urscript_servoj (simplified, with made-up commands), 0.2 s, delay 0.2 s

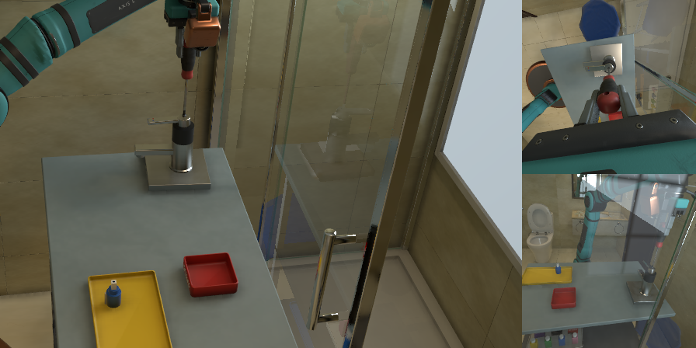R joints -37 13 60 0 108 109, 605 418 1191, -1 0 -100, 95 31 0, 31. Base. Camera 644 -1308 2104, 7 81 -58, 99 -2 11
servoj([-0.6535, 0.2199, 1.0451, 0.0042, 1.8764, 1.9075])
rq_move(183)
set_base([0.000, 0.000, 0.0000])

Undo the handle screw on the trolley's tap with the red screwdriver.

servoj([-0.6561, 0.2239, 1.0424, -0.0017, 1.8781, 0.8897])
rq_move(205)
